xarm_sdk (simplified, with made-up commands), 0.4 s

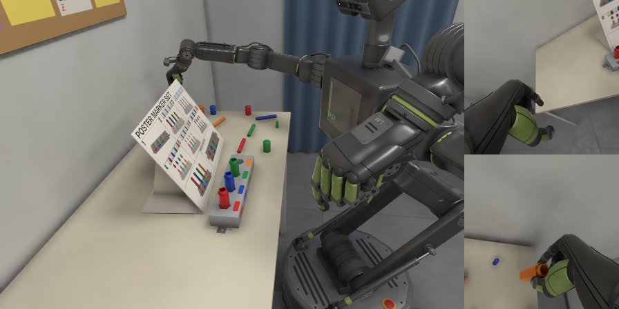R 561 -634 125, 0 0 -100, 61 -79 0, 12, tips 15 26 124, 15 61 126, 6 44 68, -10 40 61, -21 41 54. L 344 432 301, 0 -1 -100, -100 9 0, 26, tips 16 -18 124, 15 -76 125, 6 -44 74, -10 -40 66, -22 -39 60. Base. Camera 544 728 599, -13 -84 -53, -98 20 -8
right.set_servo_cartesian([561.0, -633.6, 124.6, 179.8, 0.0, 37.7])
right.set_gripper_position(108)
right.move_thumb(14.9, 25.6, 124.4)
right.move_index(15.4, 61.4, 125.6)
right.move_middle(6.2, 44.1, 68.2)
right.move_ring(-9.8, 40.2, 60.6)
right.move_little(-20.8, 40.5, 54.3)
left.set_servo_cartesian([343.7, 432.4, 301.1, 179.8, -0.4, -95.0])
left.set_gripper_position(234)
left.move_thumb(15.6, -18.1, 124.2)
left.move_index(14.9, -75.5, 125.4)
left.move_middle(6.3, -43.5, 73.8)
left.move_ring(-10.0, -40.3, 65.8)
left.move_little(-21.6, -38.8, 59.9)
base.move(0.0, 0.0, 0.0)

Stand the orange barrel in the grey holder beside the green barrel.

right.set_servo_cartesian([515.1, -558.1, 179.4, 179.9, 0.0, 37.5])
right.set_gripper_position(0)
right.move_thumb(16.9, 39.7, 121.3)
right.move_index(17.6, 47.6, 120.8)
right.move_middle(6.3, 44.3, 63.3)
right.move_ring(-9.8, 41.2, 57.6)
right.move_little(-21.2, 41.5, 51.0)
left.set_servo_cartesian([342.7, 432.6, 301.4, 179.8, -0.5, -95.0])
left.move_thumb(15.4, -18.0, 124.2)
left.move_index(15.0, -75.9, 125.6)
left.move_middle(6.3, -43.6, 74.0)
left.move_ring(-10.1, -40.2, 65.3)
left.move_little(-21.4, -38.7, 59.9)
